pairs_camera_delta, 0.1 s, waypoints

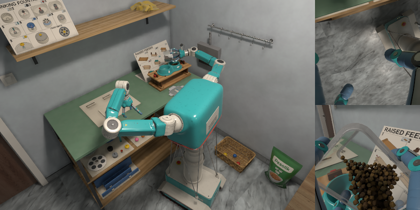R 126 -458 1982, -99 15 6, 8 9 99, 126, tips 0 -69 120, 47 0 123, 0 74 121, -46 0 123. L -195 50 1424, 8 76 64, 33 -63 71, 66, tips 0 40 120, 95 0 110, 0 -40 120, -95 0 110. Base. Camera 1167, -7 -77 -64

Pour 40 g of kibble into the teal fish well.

R: position x=-1 y=+0 z=+0 rotation rx=+0.3 ry=+0.2 rz=-0.7 grip=-11 thumb thumb_x=+0 thumb_y=+45 thumb_z=-2 index index_x=-49 index_y=+0 index_z=-20 middle middle_x=+0 middle_y=-60 middle_z=+0 ring ring_x=+49 ring_y=+0 ring_z=-20 | L: position x=+0 y=+0 z=+0 grip=-1 thumb thumb_x=+0 thumb_y=-1 thumb_z=+0 index index_x=+0 index_y=+0 index_z=-1 middle middle_x=+0 middle_y=+0 middle_z=+1 ring ring_x=-2 ring_y=+0 ring_z=-2 | base forward=+0 left=+0 turn_left=+0.0
